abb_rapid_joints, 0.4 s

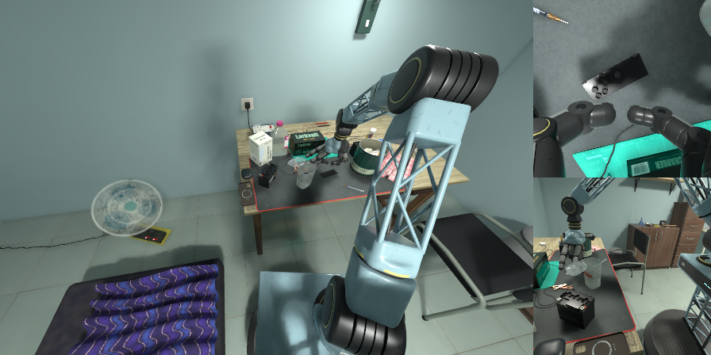R joints 18 37 10 96 -6 48 -89, 751 -119 808, 1 3 -100, 12 99 3, 12, tips 0 -19 157, 30 122 160, 0 16 159, -30 123 158. Torso joints 347. Base. Head 2 48. Camera 19 206 1496, 67 2 -74, 3 -100 0
MoveAbsJ [17.9,36.7,10.3,96.0,-5.8,47.7,-88.7], vmax, fine, tool0;
g_MoveTo 12.0;
Set_thumb [0.0,-19.4,157.4];
Set_index [30.3,121.9,159.6];
Set_middle [0.0,15.9,159.3];
Set_ring [-30.3,123.3,158.1];
Set_torso [346.7];
Set_base [0.0,0.0,0.0];
Set_head [2.0,48.1];

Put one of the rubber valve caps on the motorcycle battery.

MoveAbsJ [14.4,35.3,4.6,101.6,-1.5,42.3,-69.4], vmax, fine, tool0;
g_MoveTo 10.6;
Set_thumb [0.0,-18.7,157.5];
Set_index [30.3,125.9,156.5];
Set_middle [0.0,15.7,159.9];
Set_ring [-30.3,124.9,157.1];
Set_base [-0.1,0.0,0.0];
